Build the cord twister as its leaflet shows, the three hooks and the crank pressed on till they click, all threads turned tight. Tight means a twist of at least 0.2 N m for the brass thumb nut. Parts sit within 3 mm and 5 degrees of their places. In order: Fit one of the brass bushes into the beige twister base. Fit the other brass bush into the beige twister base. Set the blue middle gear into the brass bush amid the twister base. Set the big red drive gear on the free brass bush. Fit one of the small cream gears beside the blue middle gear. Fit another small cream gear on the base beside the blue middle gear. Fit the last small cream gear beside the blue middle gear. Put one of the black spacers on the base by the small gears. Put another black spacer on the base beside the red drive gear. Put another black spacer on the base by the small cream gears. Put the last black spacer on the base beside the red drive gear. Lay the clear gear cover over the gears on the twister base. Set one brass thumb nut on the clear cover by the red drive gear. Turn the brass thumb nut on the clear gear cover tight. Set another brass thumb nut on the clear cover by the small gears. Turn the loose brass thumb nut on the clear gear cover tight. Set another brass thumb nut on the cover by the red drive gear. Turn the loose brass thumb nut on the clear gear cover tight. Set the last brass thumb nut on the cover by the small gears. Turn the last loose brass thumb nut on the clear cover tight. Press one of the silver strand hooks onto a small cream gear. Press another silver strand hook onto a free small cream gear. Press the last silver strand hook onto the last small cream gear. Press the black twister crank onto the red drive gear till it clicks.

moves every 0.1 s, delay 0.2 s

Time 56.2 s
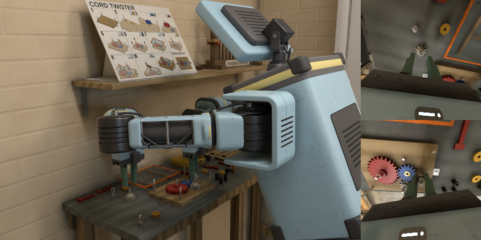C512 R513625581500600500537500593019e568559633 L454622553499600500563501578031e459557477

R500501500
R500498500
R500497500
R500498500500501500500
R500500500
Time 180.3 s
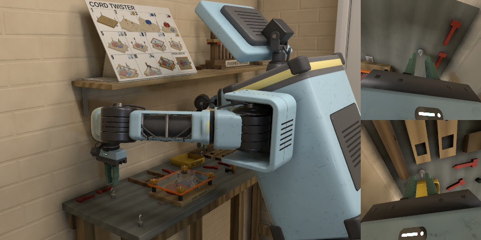C512 R525623668500600500578501437023e600564649 L438623556500600500422500562024e460553484

hold
hold
R499501499
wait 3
L500500500500510500500
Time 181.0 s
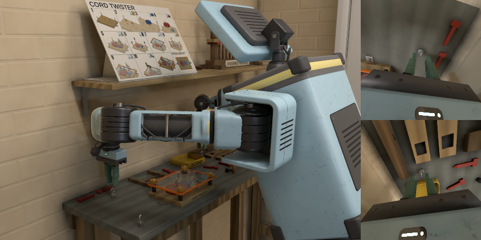C512 R525623668500600501578501437023e599564649 L438623556500600499422500562024e460553484

L500500500500520500500e500498501
L500500500500523500500
L500499500500521500500
L500500500500513500500
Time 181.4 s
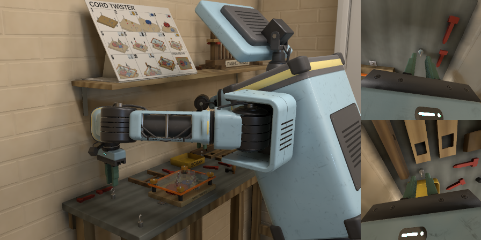C512 R525623668500600501578501437023e599564649 L438623556500600499432500573024e460552484

L500500500
hold
hold
L500511500500490500500
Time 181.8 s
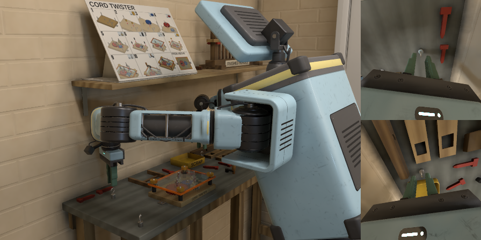C512 R525623668500600501578501437023e599564649 L438623556500600500448500586024e460552484

L500522500500482500500
L500523500500487500500
L500516500500495500476
L500508500
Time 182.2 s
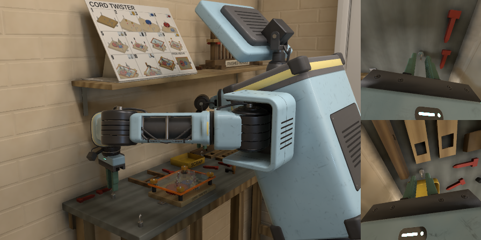C512 R525623668500600501578501437023e599564649 L438629556500600499435500576024e460555485

hold
L500500500
hold
hold
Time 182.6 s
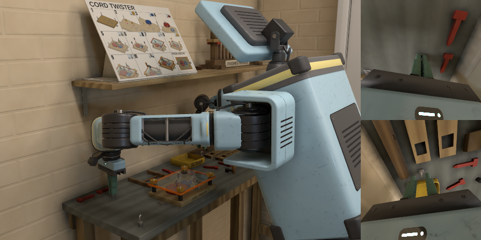C512 R525623668500600501578501437023e599564649 L438632556500600499434500575004e460557485

L500487500e499490499
L501472499
L507462494500501500500
L516461488500503500500
L529469479500504500500
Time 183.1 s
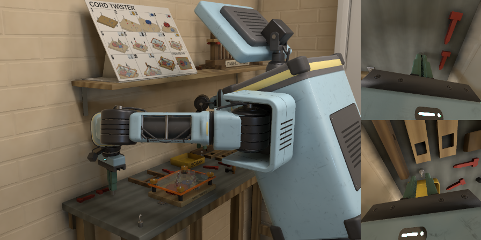C512 R525623668500600501578501437023e599564649 L438626556500600500434500575003e460554484

L540479471499504499500e499484464
L547488469499505499500e500488467
L550494474500505499500e501493475
L549498487499505499500
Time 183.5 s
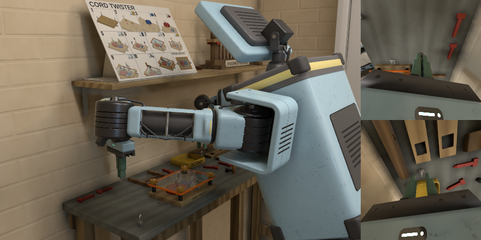C512 R525623668500600500578501437023e599564649 L450612547499600500438500578003e459546472

L545497504500505499500
L543498523500505499500
L541497537500506500500
L537497547500506500500e507495557
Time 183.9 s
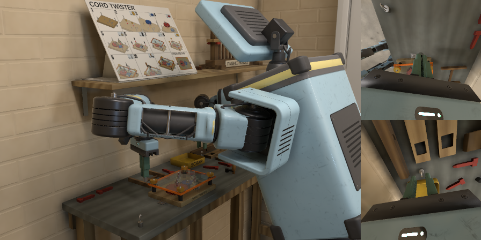C512 R525623667500600501578501437023e599564649 L471610542499600500444500583003e459544467

L533498552500505500500e512496560
L531501553500505500500e516500558
L528505549501504500500e518504552
L520511534501503500500e514509536
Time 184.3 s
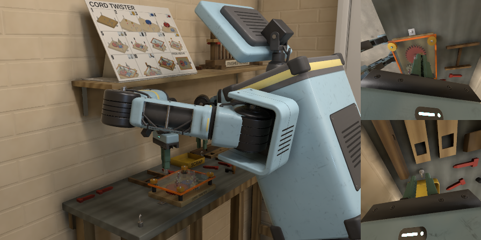C512 R525623668500600501578501437023e599564649 L487609562499600499451500587003e462542491

L511514518e508509519
L503509507
hold
hold
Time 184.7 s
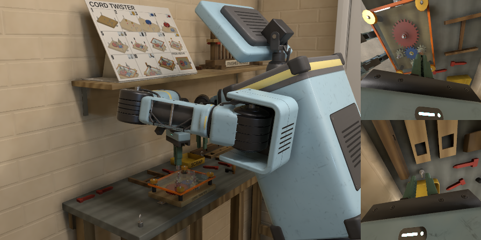C512 R525623668500600501578501437023e599564649 L496613578499600500455500590003e468545508

hold
L500503500
L500507500
L500508500
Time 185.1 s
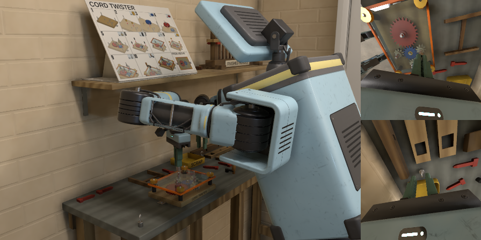C512 R525623668500600501578501437023e599564649 L496614578499600500455500589003e468545508

L500507500
L500504500
hold
hold
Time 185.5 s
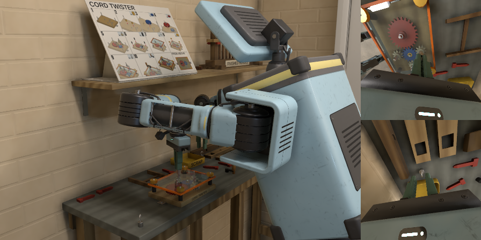C512 R525623668500600501578501437023e599564649 L496617578499600500455500589003e468547508

L500506500
L500511500
L500513500
L500516500
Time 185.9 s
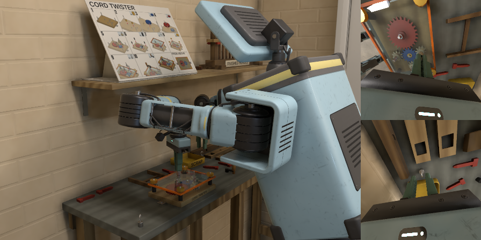C512 R525623668500600501578501437023e599564649 L496618578499600500455500589003e468548509

L500517500
hold
L500516499
hold
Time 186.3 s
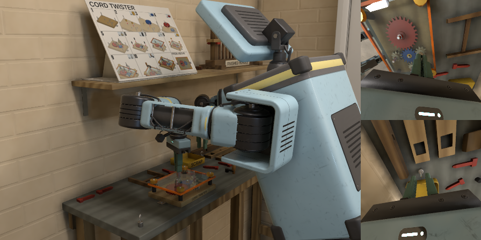C512 R525623667500600501578501437023e599564649 L496619578499600500455499589004e468549509

L500515499
L500511500
L500505500
L500500500
L500495500
L500494499
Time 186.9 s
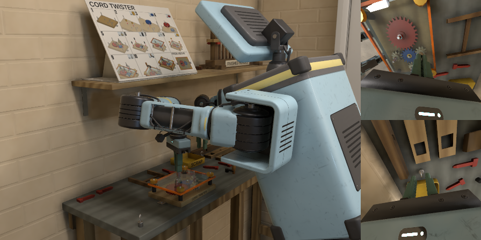C512 R525623667500600501578501437023e599564649 L496619578499600500455500589003e468549509

hold
hold
L500500500
L500502500499500500520e501498502
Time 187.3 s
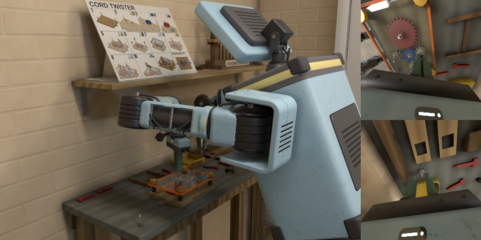C512 R525623668500600501578501437023e600564649 L496618578499600500455500589003e468549508

L500503500e501498501
L500502500500500500500
hold
R501503500500501500500 L500500499
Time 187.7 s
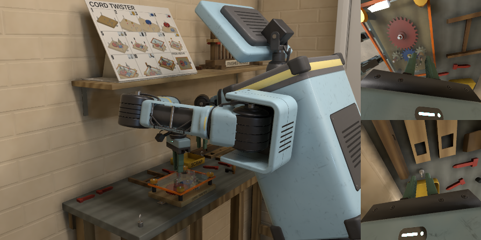C512 R525623668499600501578501437023e600564649 L496618578499600499455500589023e468548509

R501511499500509500500 L500489500
R500521497500517500500 L500478499500501500500
R500522498500513500500 L497475492500506500500
R500516499500505500477 L493478483500512500500
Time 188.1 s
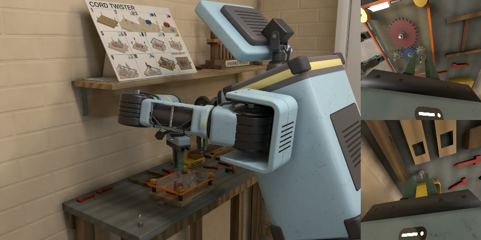C512 R525627667500600501571501430023e600565649 L496615578499600500455500590023e468547508

R500508500 L487486469500519500500
L484493459500526500500e485494459
L483498456499531500500e486497455
L484501458499533500500e489500456
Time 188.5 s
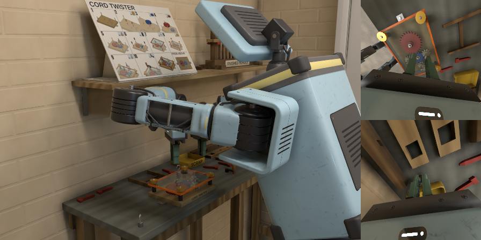C512 R525632667500600501565501424004e599568648 L492607568499600500477500597023e465543500

L484502461499533499500
L484502462499534499500
L485501462500535500500
L486502463500535500500
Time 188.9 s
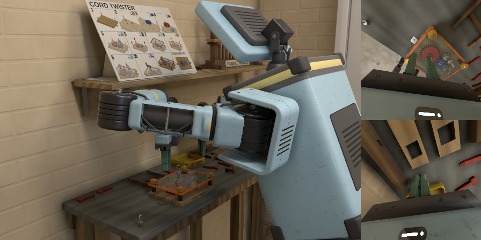C512 R525632667500600501566501424003e599568648 L485607549500600500526500596023e460543480

L486502463499535500500
L485502463499535500500e504501459
L485501463500535500500
L485502462500535500500
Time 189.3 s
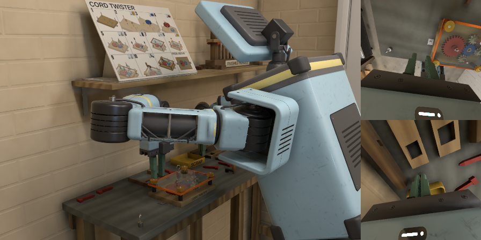C512 R525632667500600501566501424003e599568648 L479608533500600500572500569023e460545461

L484504461500534500500
L484509461499533500500
L486518464499530500500
L488527470500527500500
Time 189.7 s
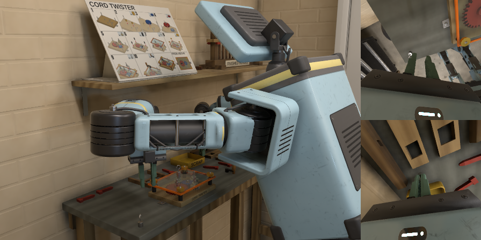C512 R525632667500600501566501424003e599568648 L473609515500600500597500524023e464547442

L492529481500521500500
L497524492500513500500
L499514498500506501500e500500500
hold
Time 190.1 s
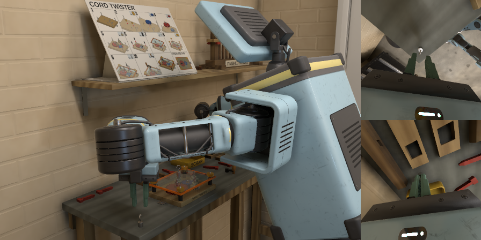C512 R525632667500600501566501424003e599568648 L469620504500600500599500488023e470552429

hold
hold
R500487500
R499473498
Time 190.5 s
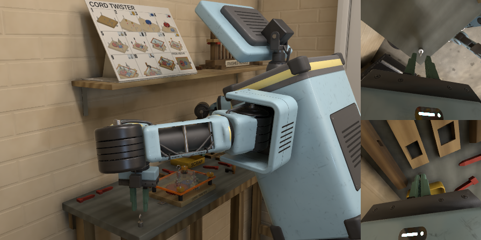C512 R525632667500600501566501424003e599568648 L468623504499600500599501485023e470552429

R497463492
R495462482
R489468467
R484480452e488490498
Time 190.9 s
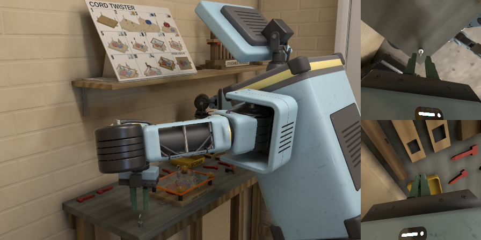C512 R525620664499600501565501424003e600564649 L468623504499600500599501485023e470552429

R482490443
R481495442
R482497441
R483497440
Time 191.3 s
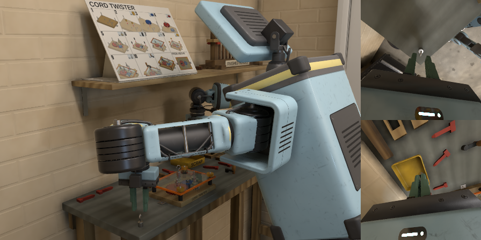C512 R518612643500600501565501424003e596560648 L468623504499600500599501485023e470553429

R486497440
R488498439
R492497439
R497497439
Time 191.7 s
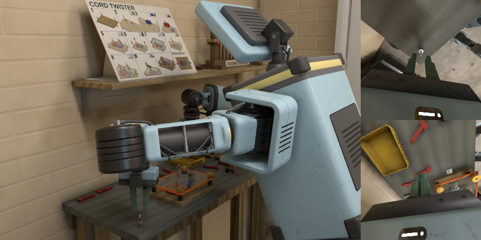C512 R511611616500600501565501424003e584561644 L468623504499600500599501485023e470553429

R503499441
R507503445
R506509462
R503513480
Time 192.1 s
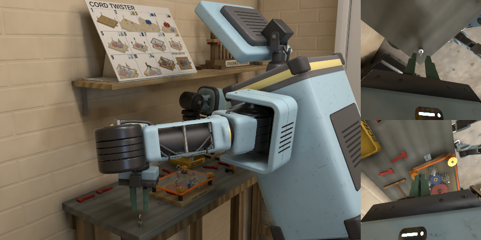C512 R511610590500600500566501424003e573562637 L468623504499600500599501485023e470552429

R501510493
hold
hold
hold
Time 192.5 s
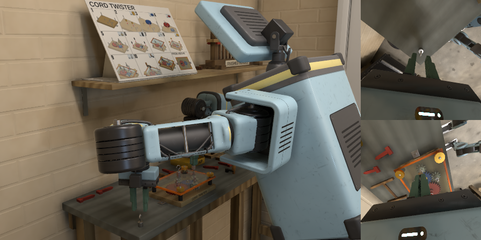C512 R513614581500600500565500424003e569565633 L468623504499600500599501485023e470553429

hold
R500500500
R500502500
R500505500
R500507500
R500507500
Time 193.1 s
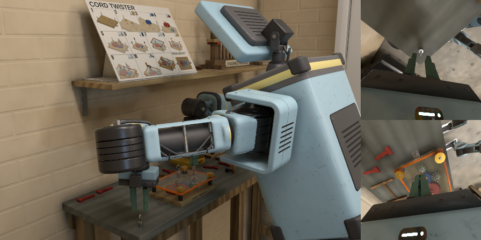C512 R513615582500600500565500424003e569565633 L468623504499600500599501485023e470552429

R500506500
hold
hold
hold
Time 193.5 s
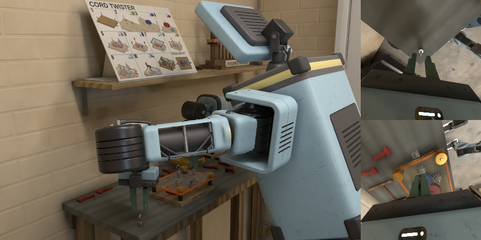C512 R513618582500600500566500424003e569566633 L468623504499600500599501485023e470553429

R500505500
R500511500
R500514500e501503500
R500516500
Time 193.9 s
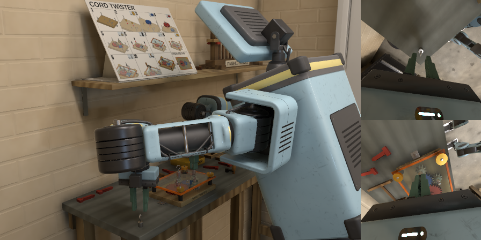C512 R513619581500600500566500424003e569567633 L468623504499600500599501485023e470552429

R500517500
hold
hold
hold
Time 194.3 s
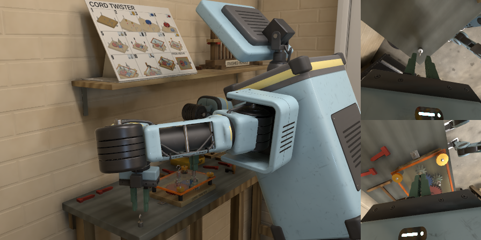C512 R513620581499600500565500424004e569567633 L469623504499600500599501485023e470552429

R500510501
R500505500
R500499500
R500495500
R500494500
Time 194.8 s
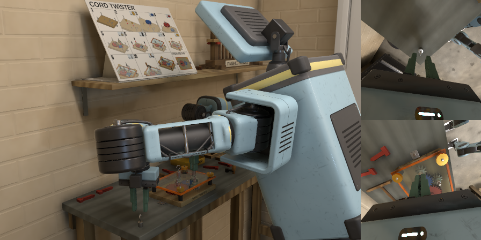C512 R513620581499600500565500424003e569567633 L469623504499600500599501485023e470553429

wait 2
R500499501
R500502501500500500520
hold
R500502500
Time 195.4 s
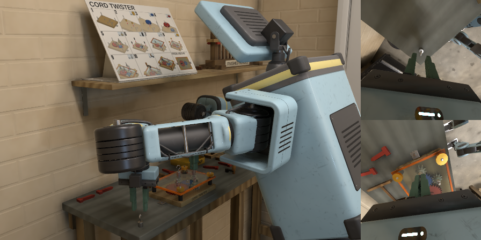C512 R513619581500600500566500425003e569566633 L468623504499600500599501485023e470552429

hold
R501499500 L500502500
R501489500 L500512500
R501478501500499500500 L500522500
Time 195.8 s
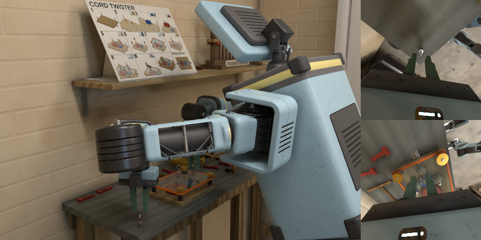C512 R512619582500600500565500424023e569566633 L468623504499600500599501485023e470552429

R505475506500494500500 L500522500
R512479513500487500500 L500515500500500500477
R521486523500478500500 L501507500
R528494529500471499505
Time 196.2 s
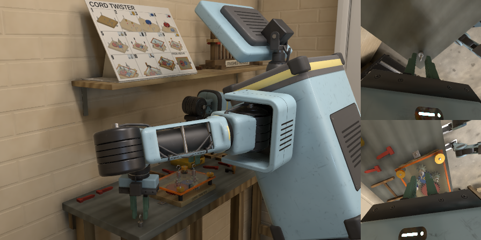C512 R514612583499600500568500427023e570562634 L468630504499600499599501485023e469555430

R529499531500467499500
R528501530500465500500 L500500500
R527502529500464500500
R526502528500464500500
